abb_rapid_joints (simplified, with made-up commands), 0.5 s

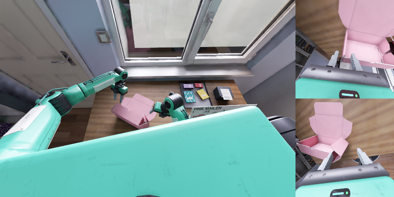R joints -14 2 -13 131 15 -105 42, 355 -128 211, 13 29 -95, -39 -87 -32, 80. L joints 59 17 -84 71 71 -106 17, 541 124 174, -39 32 -87, -63 -78 0, 40. Torso joints 851. Base. Head -12 60. Camera 120 -14 864, 49 -10 -87, -21 -98 0
T_ROB_R: MoveAbsJ [-13.6,2.4,-12.7,131.2,14.5,-105.2,42.2], v10, fine, tool0;
T_ROB_R: g_MoveTo 80.0;
T_ROB_L: MoveAbsJ [58.6,16.5,-84.4,70.7,71.0,-105.7,17.1], v10, fine, tool0;
T_ROB_L: g_MoveTo 40.5;
Set_torso [850.5];
Set_base [0.0,0.0,0.0];
Set_head [-12.1,60.1];

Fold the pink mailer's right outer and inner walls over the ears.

T_ROB_L: MoveAbsJ [55.5,17.6,-85.9,70.6,68.3,-102.6,16.1], v100, fine, tool0;
Set_base [0.0,0.1,0.0];
